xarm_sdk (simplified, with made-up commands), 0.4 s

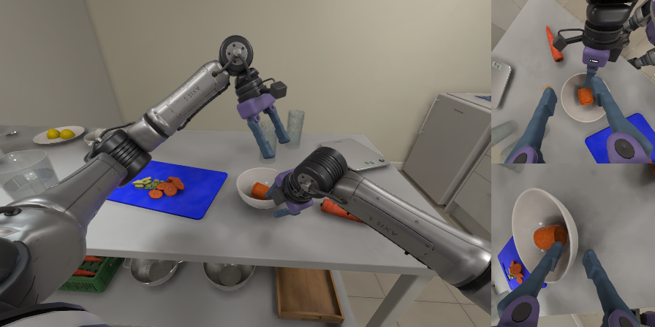R 500 215 947, 30 49 -82, -39 -73 -57, 36. L 532 244 1095, 7 -49 -87, -99 2 -10, 60. Camera 114 50 1330, 70 47 -54, 56 -83 0
right.set_servo_cartesian([500.2, 214.9, 947.1, -145.3, -1.5, -29.2])
right.set_gripper_position(306)
left.set_servo_cartesian([532.0, 244.4, 1094.8, -173.5, -28.9, -94.6])
left.set_gripper_position(512)

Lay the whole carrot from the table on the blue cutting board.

right.set_servo_cartesian([481.5, 175.5, 1015.0, -145.3, -1.5, -29.2])
left.set_servo_cartesian([548.0, 203.4, 1078.8, -173.5, -28.9, -92.5])
